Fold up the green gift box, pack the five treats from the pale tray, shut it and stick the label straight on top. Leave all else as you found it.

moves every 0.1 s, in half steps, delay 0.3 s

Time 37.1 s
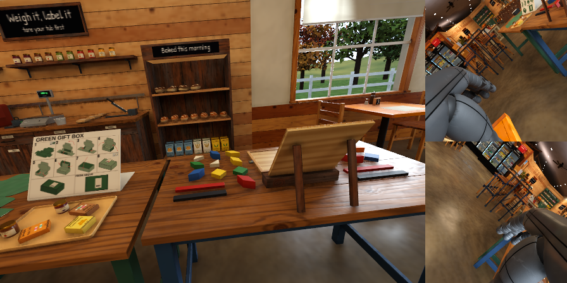C518 R740551348468594489411466470081t513490603i518589604m503590605r489590602l476588586e814539422 L752551266466594501594534497081t513510603i518411604m503410605r489410602l476412586e845539217

hold
hold
hold
hold
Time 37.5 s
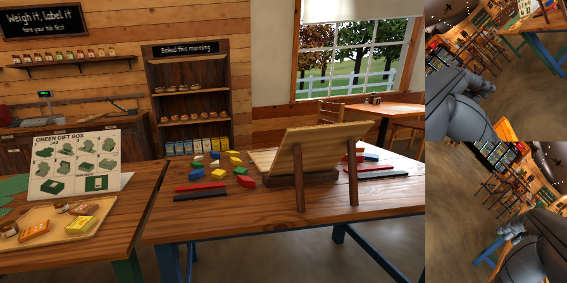C518 R740551349468594489410466471081t513490603i518589604m503590605r489590602l476588586e815539422 L751551267466594502594534495081t513510603i518411604m503410605r489410602l476412586e842539216

hold
hold
hold
Re494480506
Re493460514
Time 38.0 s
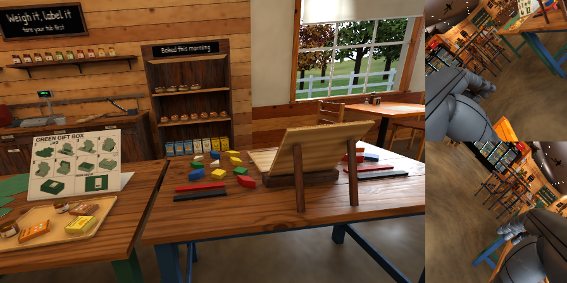C518 R740551349468594489410466471081t513490603i518589604m503590605r489590602l476588586e814539422 L751551267466594502594534495081t513510603i518411604m503410605r489410602l476412586e842539216

Re491444519
Re493446518
hold
hold
